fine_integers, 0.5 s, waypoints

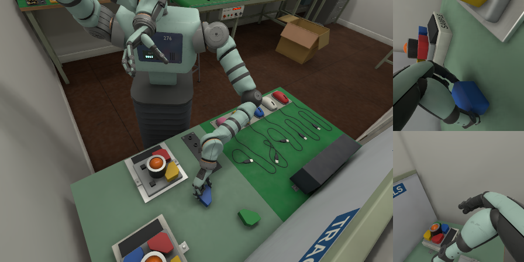R 380 3 460, 68 51 -53, 60 -80 0, 81, tips 13 -10 103, 18 89 104, 3 90 105. L 569 191 25, 35 34 -87, -70 71 0, 38, tips 13 -4 105, 13 -72 106, 6 -37 57. Base. Camera 824 80 742, -62 11 -78, 5 99 9
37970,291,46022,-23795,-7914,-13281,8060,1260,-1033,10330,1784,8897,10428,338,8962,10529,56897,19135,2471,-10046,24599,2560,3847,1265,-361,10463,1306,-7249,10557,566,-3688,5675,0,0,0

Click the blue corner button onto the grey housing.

37987,272,46021,-23759,-7864,-13294,8060,1258,-1031,10331,1784,8896,10429,337,8961,10529,55795,17189,7471,-9905,24621,2654,2389,1340,-1719,10448,1375,-5952,10516,566,-3687,5438,-11,-6,9
